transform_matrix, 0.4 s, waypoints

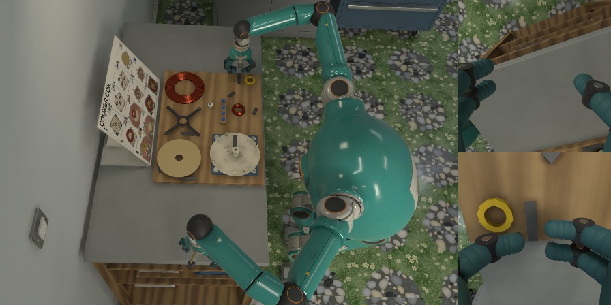R 454 -454 76, 0 2 -100, 99 15 0, 16, tips 0 -17 129, 12 16 130, -12 16 130. L 475 374 151, 0 0 -100, 97 -26 0, 77, tips 0 48 146, 12 -46 147, -12 -46 147. Base. Camera 383 821 1552, 3 -51 -86, -99 -14 4
right matrix: -0.147 0.989 -0.005 0.454 0.989 0.147 0.016 -0.454 0.016 -0.002 -1.000 0.076; gripper: 0.016; thumb: 0.000 -0.017 0.129; index: 0.012 0.016 0.130; middle: -0.012 0.016 0.130
left matrix: 0.259 0.966 0.001 0.475 0.966 -0.259 0.000 0.374 0.001 0.001 -1.000 0.151; gripper: 0.077; thumb: 0.000 0.048 0.146; index: 0.012 -0.046 0.147; middle: -0.012 -0.046 0.147
base: 0.000 0.000 0.000

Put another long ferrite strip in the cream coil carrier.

right matrix: -0.147 0.989 -0.003 0.457 0.989 0.147 0.009 -0.470 0.010 -0.001 -1.000 0.054; gripper: 0.017
left matrix: 0.267 0.964 -0.009 0.475 0.964 -0.267 -0.004 0.374 -0.006 -0.007 -1.000 0.151; index: 0.012 -0.047 0.147; middle: -0.012 -0.047 0.147
